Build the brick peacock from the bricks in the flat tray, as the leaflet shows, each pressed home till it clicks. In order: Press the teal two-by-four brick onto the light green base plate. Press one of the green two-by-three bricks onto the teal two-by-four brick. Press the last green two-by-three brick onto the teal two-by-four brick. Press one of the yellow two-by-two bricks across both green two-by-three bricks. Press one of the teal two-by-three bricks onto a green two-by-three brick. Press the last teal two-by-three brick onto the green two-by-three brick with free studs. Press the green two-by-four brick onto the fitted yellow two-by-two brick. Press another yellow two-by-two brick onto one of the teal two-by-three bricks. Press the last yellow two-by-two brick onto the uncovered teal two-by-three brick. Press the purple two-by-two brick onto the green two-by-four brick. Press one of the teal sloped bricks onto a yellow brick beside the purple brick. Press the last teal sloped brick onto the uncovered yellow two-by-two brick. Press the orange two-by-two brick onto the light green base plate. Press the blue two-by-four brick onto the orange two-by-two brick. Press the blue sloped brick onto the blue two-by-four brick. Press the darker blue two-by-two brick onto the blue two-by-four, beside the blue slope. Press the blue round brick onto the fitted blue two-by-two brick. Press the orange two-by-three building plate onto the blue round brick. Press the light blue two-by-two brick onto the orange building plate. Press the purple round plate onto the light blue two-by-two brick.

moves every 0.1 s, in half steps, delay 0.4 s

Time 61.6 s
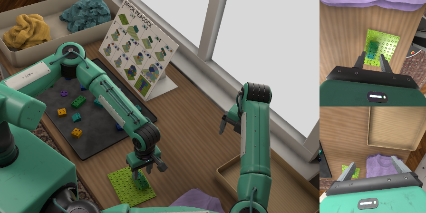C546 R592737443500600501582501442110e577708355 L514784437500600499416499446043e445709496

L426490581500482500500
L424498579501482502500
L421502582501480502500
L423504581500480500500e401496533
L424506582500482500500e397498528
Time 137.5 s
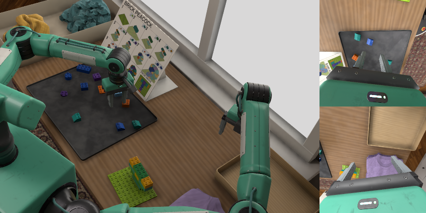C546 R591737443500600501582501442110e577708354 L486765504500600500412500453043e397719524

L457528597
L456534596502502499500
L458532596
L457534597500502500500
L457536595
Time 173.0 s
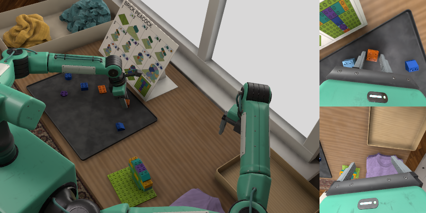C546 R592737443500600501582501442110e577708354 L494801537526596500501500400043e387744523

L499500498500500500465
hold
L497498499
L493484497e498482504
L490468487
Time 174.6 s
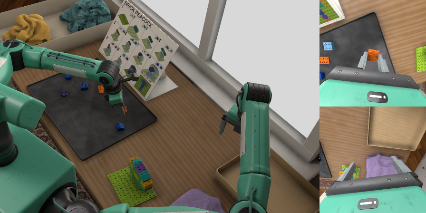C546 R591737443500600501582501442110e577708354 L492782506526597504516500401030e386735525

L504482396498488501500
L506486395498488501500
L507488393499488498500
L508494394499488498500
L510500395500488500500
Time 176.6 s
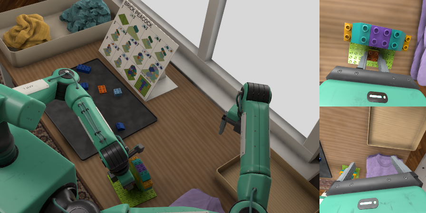C546 R591737443500600501582501442110e577708355 L503797432522597512550500414030e437745501

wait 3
L497508499
L496514500501500502500
L496514500
L497512499
L499514498
L497514499
L497520499
L497524499498500501500e498502501
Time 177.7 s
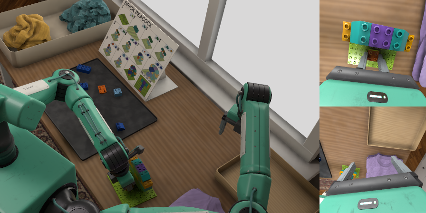C546 R592737443500600501582501442110e577708355 L503799433522597513550500414030e437746501

L497522499e500500500
hold
hold
L497512499
L497504499
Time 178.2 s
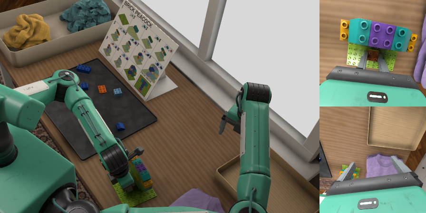C546 R591737443500600501582501442110e577708355 L503801433522597513550500414030e437747501

L497502499
L497502499500500500513
hold
hold
hold
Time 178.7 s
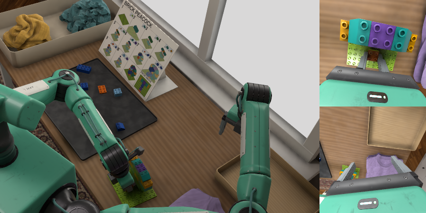C546 R592737443499600501582501442110e577708355 L503801433522597513550500414030e437747501

L497498499
L494484499
L488468503
L476452522498504501500
L463446546497510502500
L457456571498512504500
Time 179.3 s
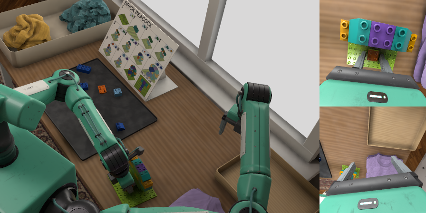C546 R592737443500600501582501442110e577708355 L503800432522597513550500414043e437747501

L455470587500514504500e418462558
L456482593500514504500e412470552
L457488595498512504500e406476546
L456494596498512504500
L457494597499514506500
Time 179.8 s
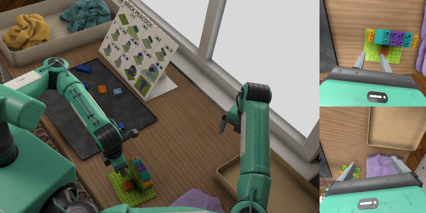C546 R591737443500600501582501442110e577708355 L495788444521597510544500410043e427740509

L458496596499514506500
L459498598500514504500
L458502599500514504500
L458502599499512506500
L458502596499512506500
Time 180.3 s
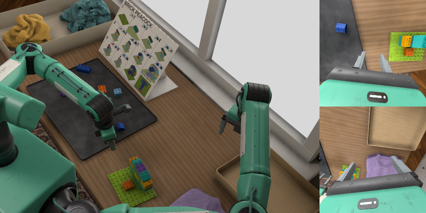C546 R591737443500600501582501442110e577708355 L484785470518598505532499405043e402735522

L458502596500514504500e437482504
L459502598500514504500e444484501
L459504598500514504500e446484500
L459506598500514504500e457488498
L459504598500514504500
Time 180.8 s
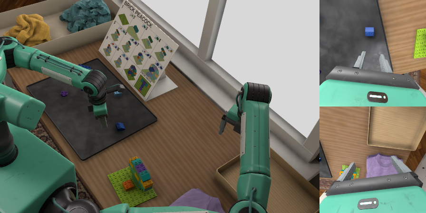C546 R591737443500600501582501442110e577708354 L474785496514599502520499402043e380733525

L459504598500512504500
L459506598501512506500
L459508598501514506500
L461508597500514504500
L459508598500514504500
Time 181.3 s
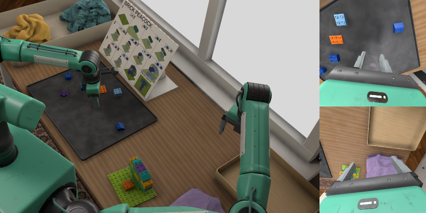C546 R591737443500600501582501442110e577708355 L464785523511599500507499400043e365731525

L459510598500514504500e500490500
L461510597501514506500
L463510596503512505500
L463512596503512505500
L460514595500514504500
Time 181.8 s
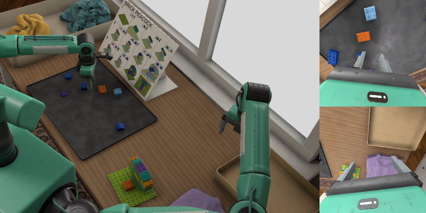C546 R591737443500600501582501442110e577708355 L454787550506600499494499400043e360731525

L462516591500514504500
L467520584502512503500
L479522558
L488522531
L495516510
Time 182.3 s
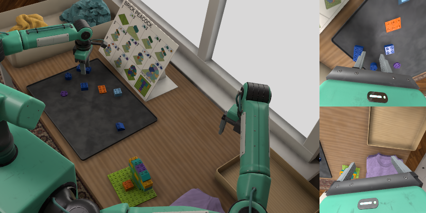C546 R591737443500600501582501442110e577708354 L444790577502600498482499402043e364731525

L497506502501500502500
hold
hold
hold
hold
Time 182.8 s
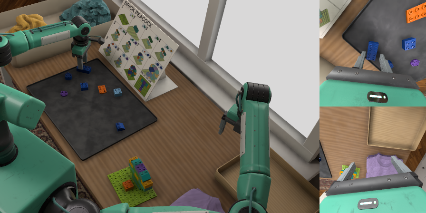C546 R591737443500600501582501442110e577708354 L440795588501600499478499403043e370733525

hold
L501502497
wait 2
L499500498
hold
L499502498
L502516499e512498500
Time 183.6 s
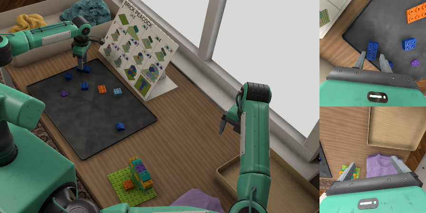C546 R591737443500600501582501442110e577708354 L440795588500600499478499403043e371733525

L503528501502498499500e515504502
L503532501e515506502
L499532498500498500500e514512501
L499520498e512506500
hold
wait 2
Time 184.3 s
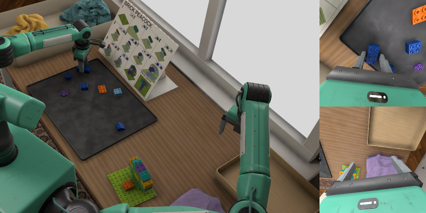C546 R591737443500600501582501442110e577708354 L441800589500600500479500402043e372734525

L497502499500500500460
L499502498500500500460
L499502498500500500465
hold
L500494493
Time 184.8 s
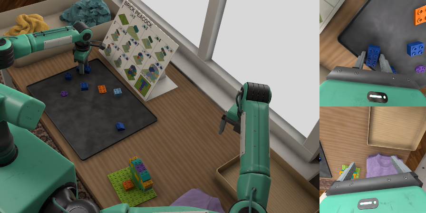C546 R591737443500600501582501442110e577708354 L441802589500600500479500402043e373735525

L504480483
L510468463500498500500
L519462436500494500500
L526464416500490500500
L529466407500488500500
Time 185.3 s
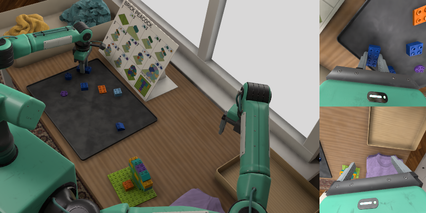C546 R591737443500600501582501442110e577708354 L441801588500600500479500402030e372735525

L532472403499486498500e487482501
L533476402499486498500
L532478400500486500500
L534478399500486500500
L534480399497486499500
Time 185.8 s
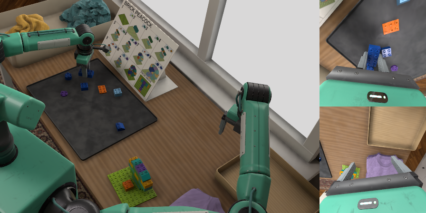C546 R591737443500600501582501442110e577708354 L447791568500600500487500401030e365731525

L534484399497486499500e518488503
L534486399500488500500
L534486399500488500500
L535486401499486498500
L537488400499486498500
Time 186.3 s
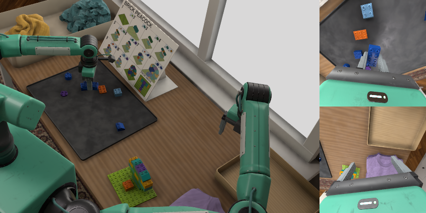C546 R591737443500600501582501442110e577708355 L456785542500600500500500400030e363729525

L537490400498486501500
L534492399498486501500e555492501
L534492399500488500500e557488500
L534492399499488498500e562492497
L535494401499486498500e571494494
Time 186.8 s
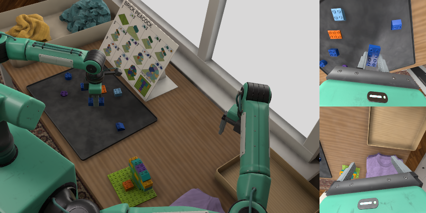C546 R591737443500600501582501442110e577708355 L465782515500600500512500401030e371728526

L537496400499486498500
L537500400500486500500
L538498401498486501500
L538502401497488499500
L540506400499488498500
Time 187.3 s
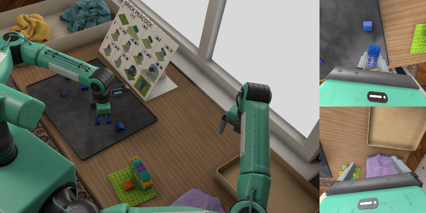C546 R591737443500600501582501442110e577708354 L475779488500600500525500403030e387727525

L540508400499486498500
L541512402499486498500
L540516405500486500500e589498454
L542522408500488500500
L546534415499488498500
